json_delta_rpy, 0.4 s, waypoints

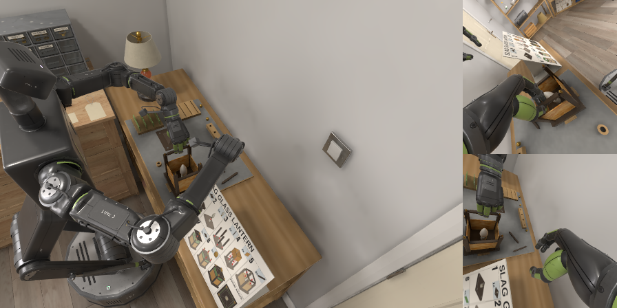R 523 -262 343, 0 1 -100, 65 76 1, 41, tips 15 19 124, 24 75 126, 6 75 125, -10 41 66, -22 39 59. L 430 -27 194, 3 -2 -100, 6 100 -2, 4, tips 15 -37 124, 23 -56 125, 7 -56 125, -10 -42 57, -21 -38 54. Base. Camera 192 -756 1130, 36 51 -78, 86 -50 8

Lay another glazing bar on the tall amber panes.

{"right": {"position": {"x": 0.0, "y": 0.3, "z": 0.1}, "thumb": {"thumb_x": -0.5, "thumb_y": 0.1, "thumb_z": 0.0}, "index": {"index_x": 0.1, "index_y": 0.7, "index_z": 0.0}, "ring": {"ring_x": 0.0, "ring_y": 0.0, "ring_z": 0.1}, "little": {"little_x": 0.7, "little_y": 0.1, "little_z": -0.8}}, "left": {"position": {"x": -0.8, "y": 3.2, "z": -2.7}, "rotation": {"roll": -0.1, "pitch": 0.0, "yaw": 0.0}, "grip": 0.00, "thumb": {"thumb_x": 2.8, "thumb_y": -25.0, "thumb_z": -10.3}, "index": {"index_x": -1.9, "index_y": 11.0, "index_z": -4.6}, "middle": {"middle_x": -1.3, "middle_y": 11.4, "middle_z": -5.5}, "ring": {"ring_x": -0.5, "ring_y": 0.5, "ring_z": 0.1}, "little": {"little_x": 0.3, "little_y": -0.5, "little_z": 0.1}}, "base": {"forward": 0.1, "left": 0.0, "turn_left": 0.0}}
